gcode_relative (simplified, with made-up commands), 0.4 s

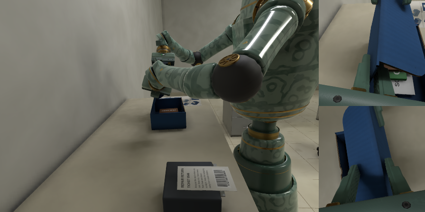R 455 -9 206, -2 58 -81, 98 17 9, 42. L 465 97 159, 28 -83 -48, -94 -14 -31, 8. Base. Camera 270 866 349, 22 -93 -30, -97 -21 -7

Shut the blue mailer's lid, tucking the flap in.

T1 G91 G1 X13.0 Y2.0 Z-25.6 A1.2 B-6.5 C0.0 S40.9
T2 G91 G1 X16.3 Y3.5 Z-12.1 A2.3 B-15.9 C-0.4 S0.0
